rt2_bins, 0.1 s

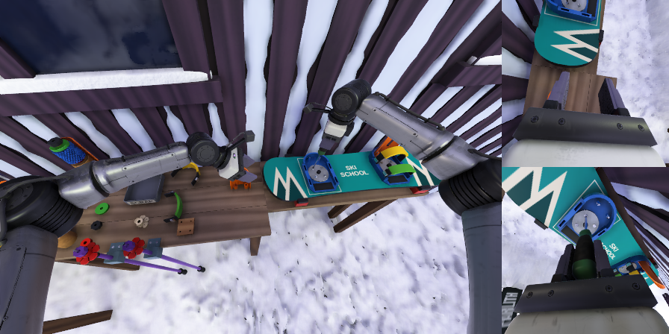R 616 -319 226, 0 0 -100, 85 -53 0, 29. L 536 -35 207, 0 -71 -71, -100 0 0, 50. Base. Head -6 55. Camera 232 -8 662, 57 -6 -82, -11 -99 0

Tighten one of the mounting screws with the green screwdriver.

0 128 128 128 128 128 172 254 128 128 128 128 128 128 119 128 128 128 128 128
